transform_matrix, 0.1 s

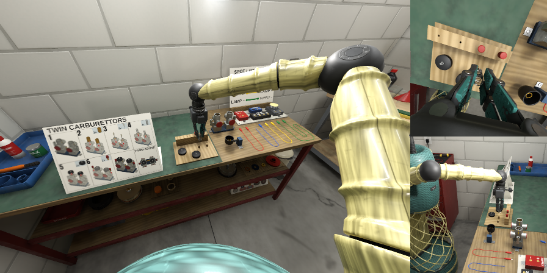R 747 71 119, 1 1 -100, 33 -94 0, 17. Camera 135 4 592, 77 4 -63, 6 -100 0
matrix: 0.945 0.328 0.009 0.747 0.328 -0.945 0.005 0.071 0.010 -0.002 -1.000 0.119; gripper: 0.017

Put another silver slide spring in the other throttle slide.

matrix: 0.944 0.329 0.008 0.773 0.329 -0.944 0.004 0.057 0.009 -0.001 -1.000 0.152; gripper: 0.014
